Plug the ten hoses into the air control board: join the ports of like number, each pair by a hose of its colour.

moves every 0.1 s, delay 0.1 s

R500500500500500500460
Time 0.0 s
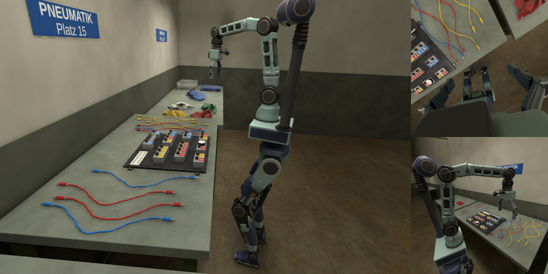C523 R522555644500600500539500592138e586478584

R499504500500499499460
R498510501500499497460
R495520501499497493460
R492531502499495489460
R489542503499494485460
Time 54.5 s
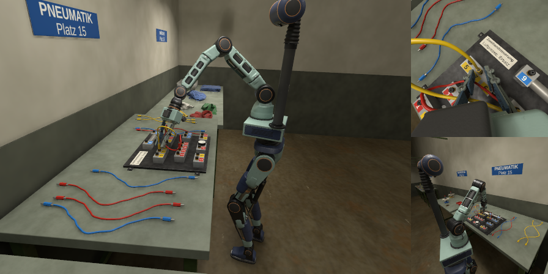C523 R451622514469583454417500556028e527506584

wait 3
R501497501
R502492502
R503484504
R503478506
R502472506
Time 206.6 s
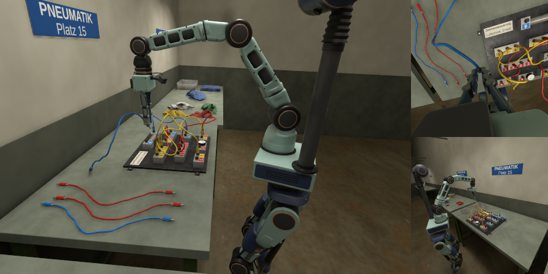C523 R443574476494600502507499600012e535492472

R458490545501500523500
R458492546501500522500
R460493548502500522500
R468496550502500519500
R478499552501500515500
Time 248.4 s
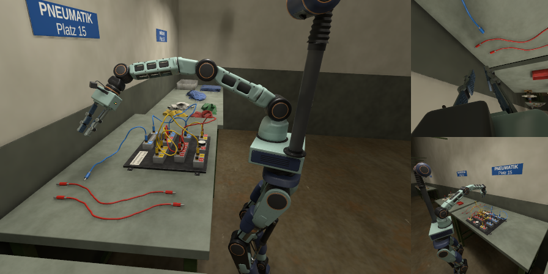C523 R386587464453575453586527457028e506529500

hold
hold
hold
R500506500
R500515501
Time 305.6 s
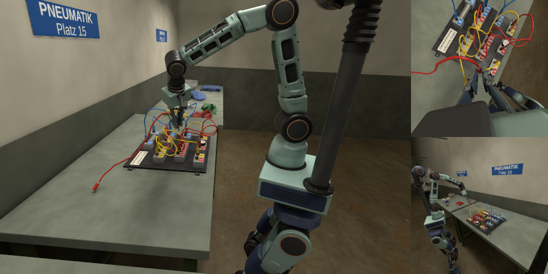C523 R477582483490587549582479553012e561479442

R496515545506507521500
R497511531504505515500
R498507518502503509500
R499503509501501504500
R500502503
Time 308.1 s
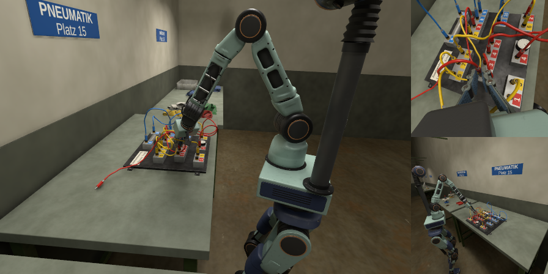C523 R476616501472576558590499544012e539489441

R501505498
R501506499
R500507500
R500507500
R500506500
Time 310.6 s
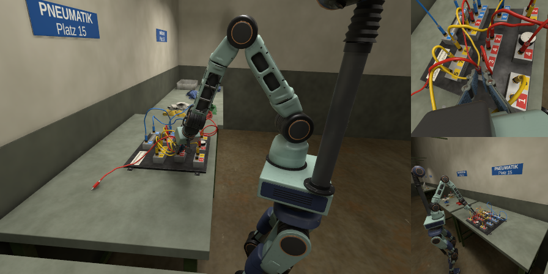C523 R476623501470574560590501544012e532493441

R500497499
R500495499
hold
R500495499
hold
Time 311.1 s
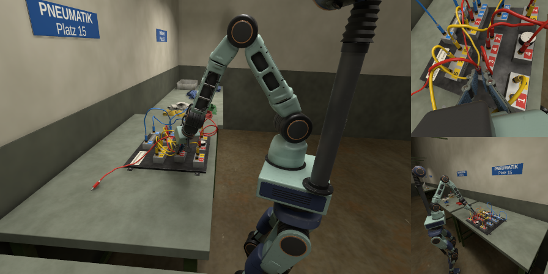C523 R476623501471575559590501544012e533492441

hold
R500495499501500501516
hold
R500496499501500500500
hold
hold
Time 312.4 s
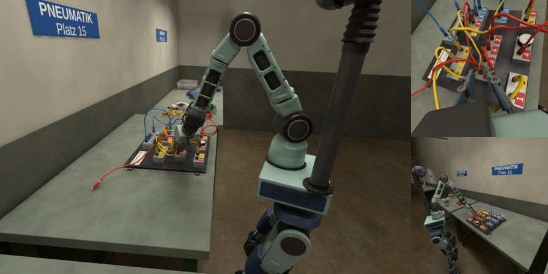C523 R476619500470575560590501544028e537489440

R504472494
R503468495
R502466497
R500466498
R500470500
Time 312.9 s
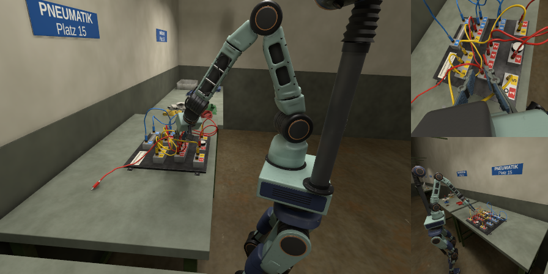C523 R478604497470575560590501544028e550483440

R500474500
R500482501
R499489501
R499495500
R500499500
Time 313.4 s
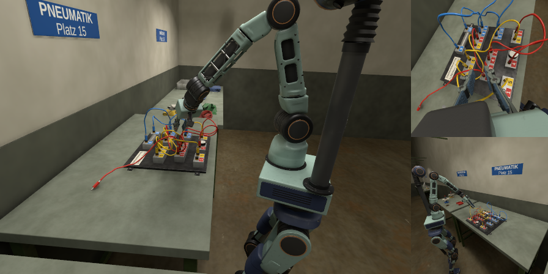C523 R478592497470575560590501544028e561479441

hold
hold
hold
R497497498498501501500
R492494495495502502500
R482492488490505503500
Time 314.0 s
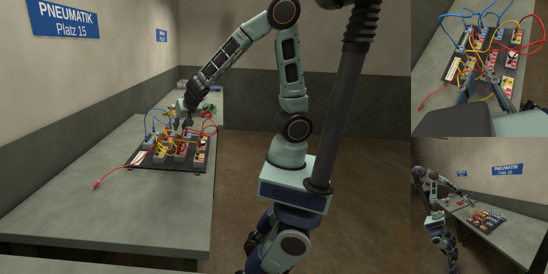C523 R478591496471575559590502543028e561479441

R472493481485507504500
R460497473481509505500
R452501468478511506500
R450506466477512505500
R450509466477513504500
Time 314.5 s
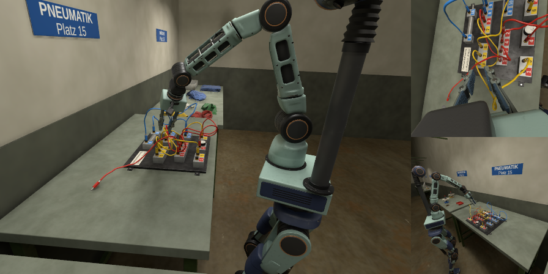C523 R457589483471588536595522523028e550483444

R450514466477513503500
R451519467477513502500
R454523469477513501500
R454527468477514500500
R454529469478513499500
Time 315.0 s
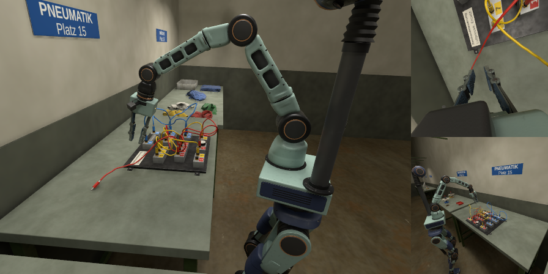C523 R433597468472596506595528491028e531494451

R454530470477513498500
R455530471478514497500
R457531472478513496500
R464531475481511496500
R472530482485509496500
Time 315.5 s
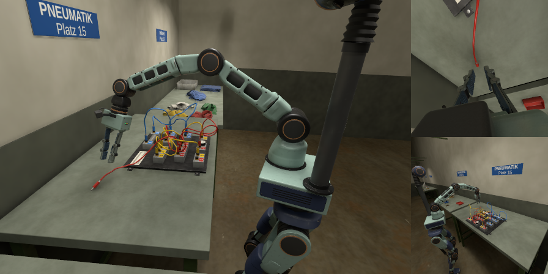C523 R405614450475592470590510457028e505528460

R482526488490507497500
R491521494494504499500
R497513498
R500507500
R500503500
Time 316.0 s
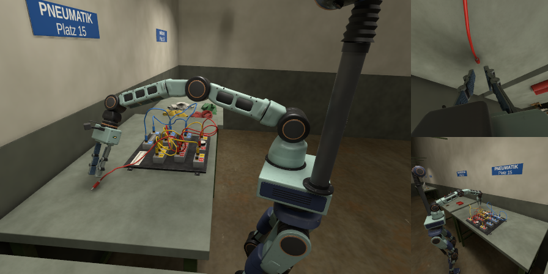C523 R398624446476588460586500449028e500542461

hold
hold
hold
R499504498499501500500
R498509496
R497515495
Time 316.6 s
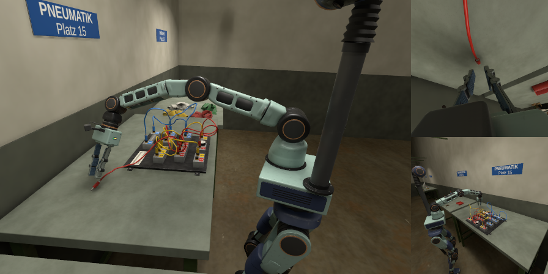C523 R398626446475588459585500448028e500543461

R497517495499501500500
R499515499
R501512502
R502508503
R502506502
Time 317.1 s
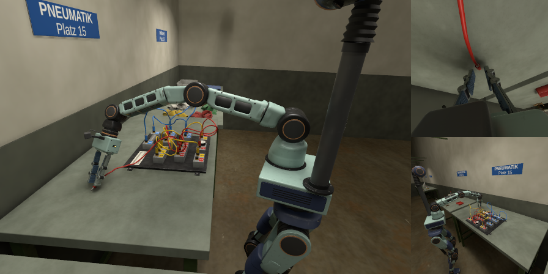C523 R398634445475587459585500447028e499548462

R500503502
R500501501
hold
hold
R500500500500500500472
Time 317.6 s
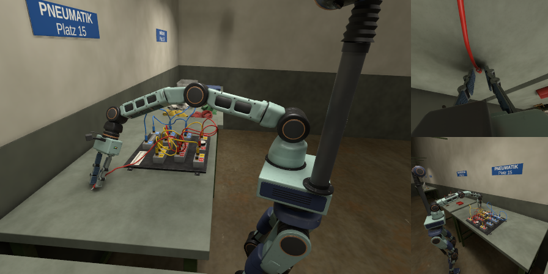C523 R398635445474587459585500447028e499548462

hold
hold
hold
hold
hold
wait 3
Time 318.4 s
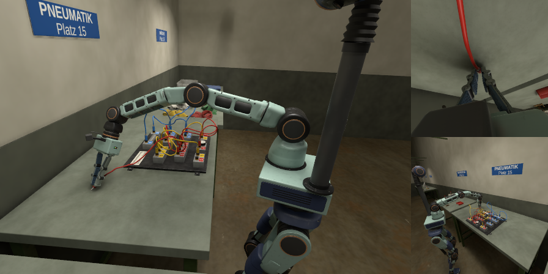C523 R398635445474587459585500447012e499548462

hold
hold
hold
R500493500501500500500
R501484501502500500500
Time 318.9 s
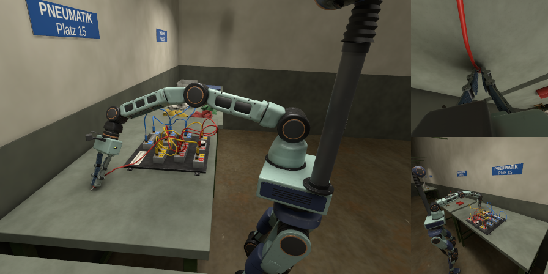C523 R398635445474587459585500447011e499548462

R505473504504499499500
R510465509507497499500
R519460516511495499500
R528458523514495499500e521448496
R535460529515494498500
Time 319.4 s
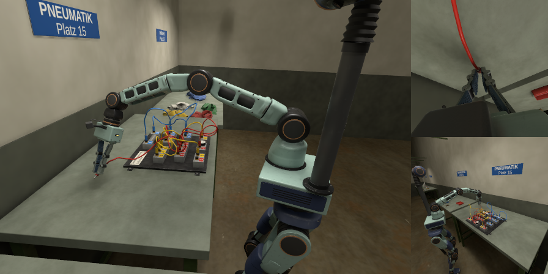C523 R403620449476592468587505451011e503533460

R539463532515494497500
R540464534516494496500
R540464534516494496500
R541466534516493496500
R543471534516493495500
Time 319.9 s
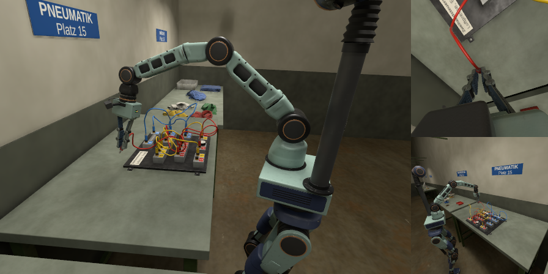C523 R424599466482598493592514463010e519506456

R546476534516494495500
R549481534516494495500
R553486532516494494500
R554491528515494493500
R556495522515494493500
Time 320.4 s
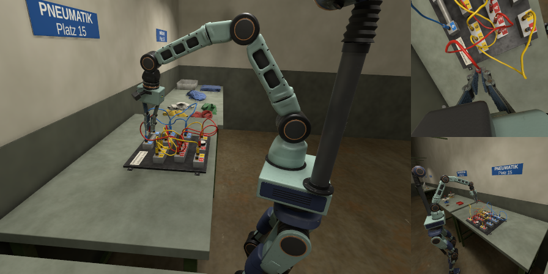C523 R453587485490597523597514480010e541487448

R559499517515494493500
R562501511515494493500
R561503505515495493500
R555504501513496493500
R548503499511496494500
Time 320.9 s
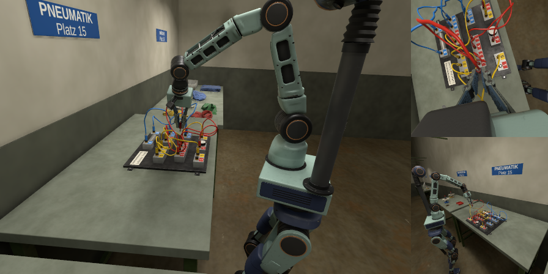C523 R482586490497589545600507493010e559480443

R533502498508498495500
R521502498505499496500
R509502499
hold
hold
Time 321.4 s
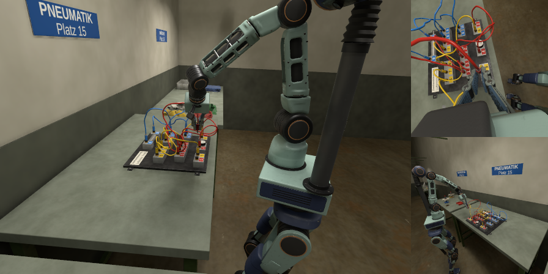C523 R499588489501583556600500498010e568478441

hold
hold
R502503498
R504507496
R504518495
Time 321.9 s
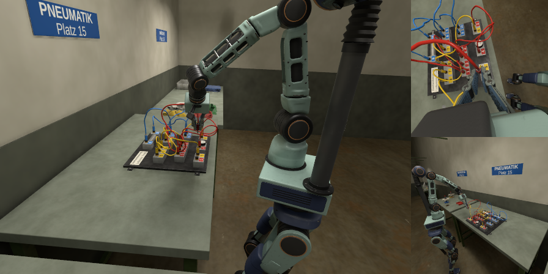C523 R499588489501583556600500498010e568478441

R504530495501500500500
R503540496
R502544497
R500540500
R498530503
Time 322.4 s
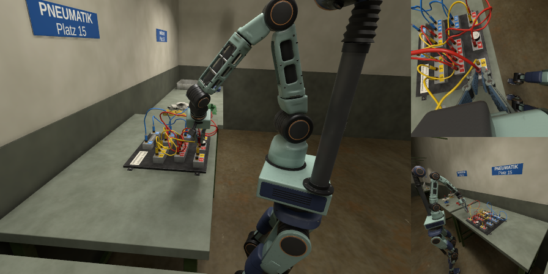C523 R501605487502582557600500498010e556481440

R497520505
R496511505
R495504505
R496501504
R498500502
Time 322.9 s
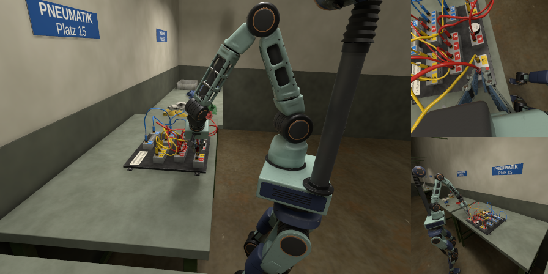C523 R499615489501582557600500498010e545485439

hold
hold
hold
R501502499501500501500
R501504498
R501506498501500501500
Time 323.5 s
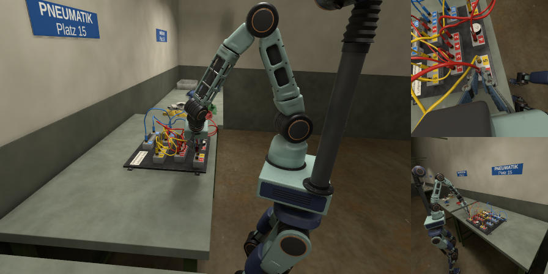C523 R499616489500582558600501498010e545485439

R500507500
R500508500e492503502
R500507500
R500506501
R500505500
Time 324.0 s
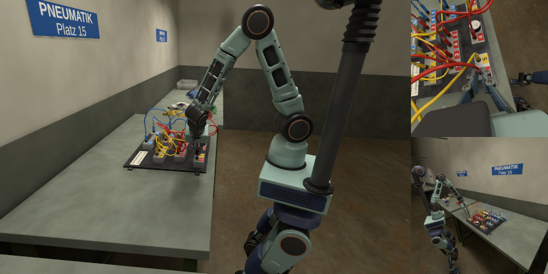C523 R499620489500581559600501498010e541487439

R500504499499500500500
R500505499
hold
hold
hold
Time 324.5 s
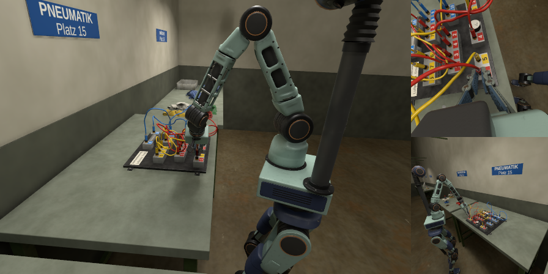C523 R499620489500581559600502498010e540487439

R500509500497500500500
R500514501
R500516501
R500518501497499499500
R500519501
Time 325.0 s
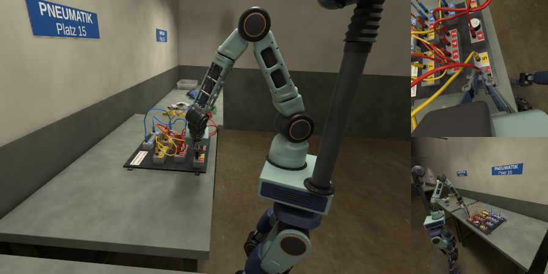C523 R499622489499581559600502498010e539488438

R500518501
R500518501
R500517501
R500510500497500500500
R500502500498500500500
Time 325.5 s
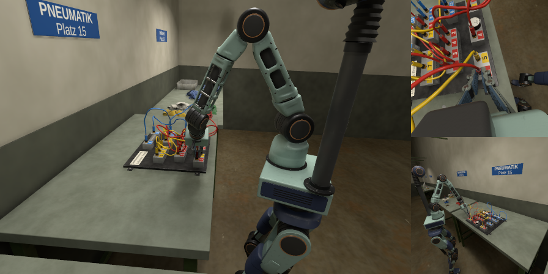C523 R499623489500581559600502499010e538489438

R500498500499500500500
R500496500
hold
hold
R500496499501500500517
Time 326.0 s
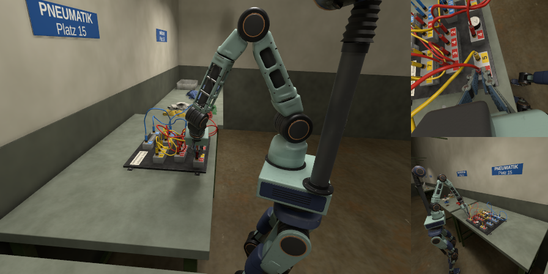C523 R499623490500582558600501499010e539488439

hold
hold
R500500500
hold
hold
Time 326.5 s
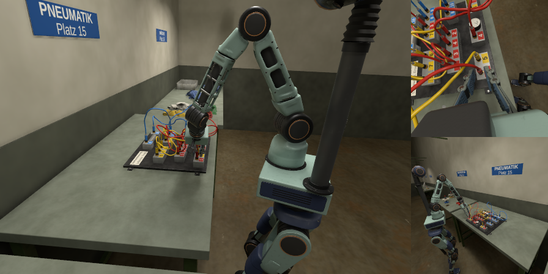C523 R498621489500581558600501499028e540488438

R500495496
R500487491
R501475485
R501464481
R498452480
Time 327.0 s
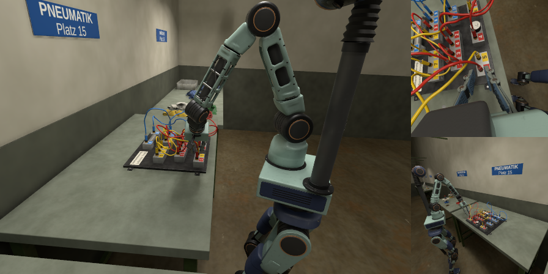C523 R499611483499581558600502499028e550483438

R495445482
R489443485
R482444486
R473447486
R467453485
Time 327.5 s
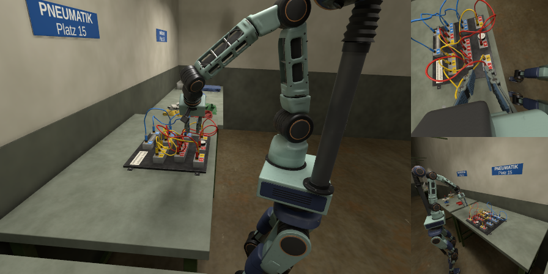C523 R491581475499581558600502499028e566478439

R466460485
R468467485
R476477489
R484487494
R492494498
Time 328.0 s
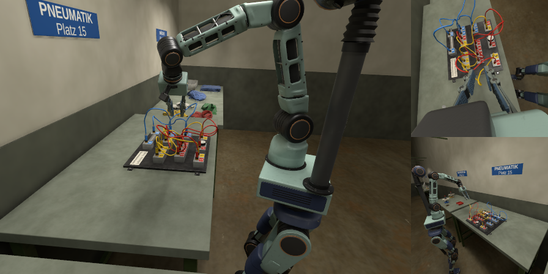C523 R477565469500582558600501499028e560479437

R498498500501500500500
hold
hold
hold
hold
